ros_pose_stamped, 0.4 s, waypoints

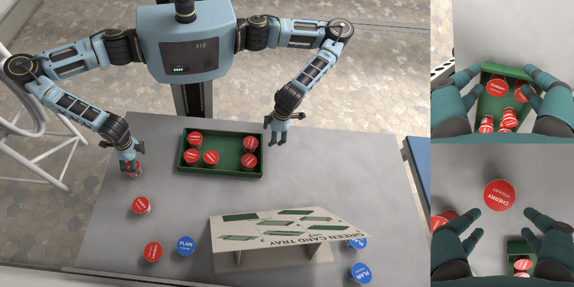R 358 -255 954, 1 3 -100, -97 26 0, 63, tips 18 -39 131, 19 40 131, -19 40 131, -19 -40 131. L 338 277 975, -1 -3 -100, 100 -3 -1, 63, tips 19 40 131, 19 -40 131, -19 -40 131, -19 39 131. Base. Camera 799 -27 1799, -48 8 -87, 16 99 1
right_pose: {position: {x: 0.3578, y: -0.2547, z: 0.9541}, orientation: {x: -0.609, y: 0.793, z: 0.008, w: 0.013}}
right_gripper: {position: 0.0631}
right_thumb: {thumb_x: 0.0182, thumb_y: -0.0394, thumb_z: 0.1308}
right_index: {index_x: 0.0186, index_y: 0.0399, index_z: 0.1311}
right_middle: {middle_x: -0.0186, middle_y: 0.0399, middle_z: 0.1311}
right_ring: {ring_x: -0.0186, ring_y: -0.0397, ring_z: 0.1310}
left_pose: {position: {x: 0.3380, y: 0.2773, z: 0.9749}, orientation: {x: 0.716, y: 0.698, z: -0.014, w: 0.007}}
left_gripper: {position: 0.0634}
left_thumb: {thumb_x: 0.0190, thumb_y: 0.0398, thumb_z: 0.1308}
left_index: {index_x: 0.0186, index_y: -0.0398, index_z: 0.1311}
left_middle: {middle_x: -0.0186, middle_y: -0.0396, middle_z: 0.1312}
left_ring: {ring_x: -0.0186, ring_y: 0.0394, ring_z: 0.1313}
base: {forward: 0.0000, left: 0.0000, turn_left: 0.000}

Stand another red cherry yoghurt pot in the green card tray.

right_pose: {position: {x: 0.3563, y: -0.2861, z: 0.9526}, orientation: {x: -0.609, y: 0.793, z: 0.002, w: 0.002}}
right_gripper: {position: 0.0635}
right_thumb: {thumb_x: 0.0182, thumb_y: -0.0396, thumb_z: 0.1308}
right_index: {index_x: 0.0186, index_y: 0.0403, index_z: 0.1311}
right_middle: {middle_x: -0.0186, middle_y: 0.0402, middle_z: 0.1311}
right_ring: {ring_x: -0.0186, ring_y: -0.0404, ring_z: 0.1310}
left_pose: {position: {x: 0.3403, y: 0.2858, z: 0.9772}, orientation: {x: 0.707, y: 0.707, z: -0.004, w: -0.001}}
left_gripper: {position: 0.0640}
left_thumb: {thumb_x: 0.0190, thumb_y: 0.0400, thumb_z: 0.1308}
left_index: {index_x: 0.0186, index_y: -0.0402, index_z: 0.1312}
left_middle: {middle_x: -0.0186, middle_y: -0.0400, middle_z: 0.1312}
left_ring: {ring_x: -0.0186, ring_y: 0.0398, ring_z: 0.1313}
base: {forward: -0.0001, left: 0.0001, turn_left: 0.000}
